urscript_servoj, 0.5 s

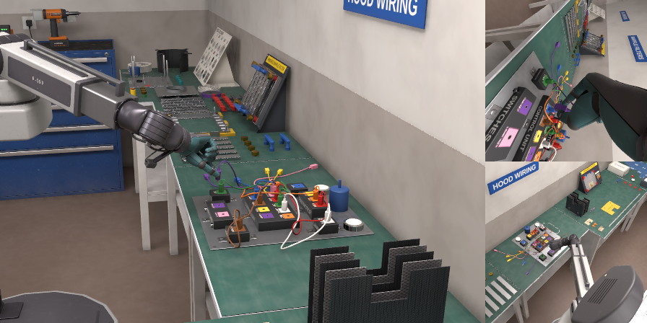R joints 43 78 104 58 -74 -153, 616 -308 123, 70 -14 -70, 20 98 1, 0, tips 16 36 122, 16 60 122, 7 32 72, -8 29 65, -17 31 57. Torso joints 698. Base. Camera 452 -1829 678, 15 93 -33, 99 -15 0
servoj([0.7556, 1.3549, 0.104, 1.0114, -1.2861, -2.6744])
rq_move(255)
set_thumb([0.016, 0.036, 0.122])
set_index([0.016, 0.060, 0.122])
set_middle([0.007, 0.032, 0.072])
set_ring([-0.008, 0.029, 0.065])
set_little([-0.017, 0.031, 0.057])
set_torso([0.698])
set_base([0.000, 0.000, 0.0000])

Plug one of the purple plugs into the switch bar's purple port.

servoj([0.7948, 1.2817, 0.121, 1.0597, -1.2938, -2.8327])
set_thumb([0.017, 0.044, 0.120])
set_index([0.017, 0.054, 0.121])
set_ring([-0.008, 0.029, 0.063])
set_little([-0.017, 0.031, 0.059])
set_base([0.000, 0.000, -0.0001])
